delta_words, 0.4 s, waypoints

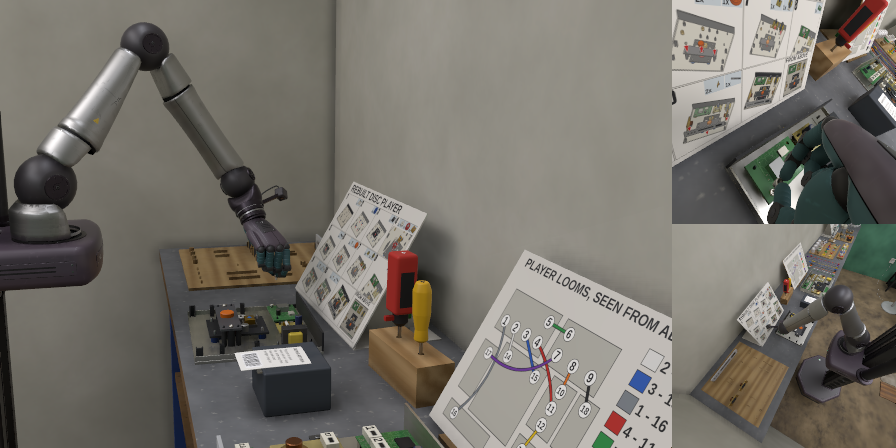R -130 468 1599, 2 100 2, 65 0 -76, 0, tips 18 35 106, 19 53 108, 7 45 63, -10 42 56, -22 42 51. Base. Camera 1368, 0 21 98, 100 -1 0

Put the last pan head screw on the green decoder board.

R right 48 down 33 near 87 cw 16t500506498i501494497m500500500r500500500l500499501
